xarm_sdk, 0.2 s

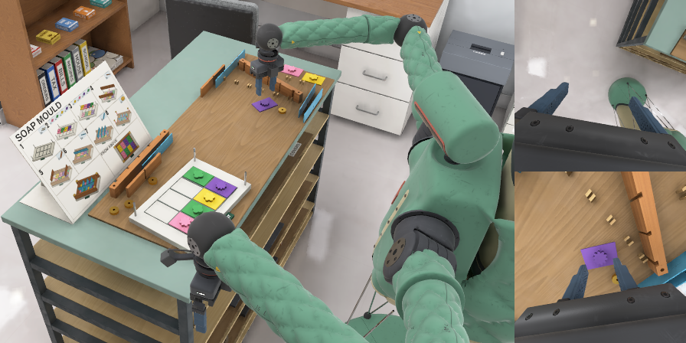R 672 -501 75, 0 0 -100, -61 -79 0, 46. L 467 508 264, 0 0 -100, 0 -100 0, 110. Base. Camera 202 1159 1289, 20 -70 -68, -95 -32 5
right.set_servo_cartesian([672.0, -501.4, 75.4, -179.8, 0.1, -37.4])
right.set_gripper_position(358)
left.set_servo_cartesian([466.9, 507.9, 263.6, 180.0, 0.2, 0.0])
left.set_gripper_position(850)
base.move(0.0, 0.0, 0.0)

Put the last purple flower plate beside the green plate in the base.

right.set_servo_cartesian([671.8, -500.8, 69.9, -179.9, 0.1, -37.4])
left.set_servo_cartesian([466.8, 508.0, 263.7, 180.0, 0.1, 0.0])
